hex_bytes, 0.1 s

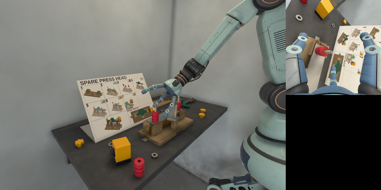R 59 227 613, -73 64 -24, -54 -34 77, 142, tips 0 -79 147, 70 41 147, -70 40 147. Base. Camera 391, 0 29 96, 100 -1 0

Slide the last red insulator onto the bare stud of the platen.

800800800800800800000800800800800800800800800800800800800
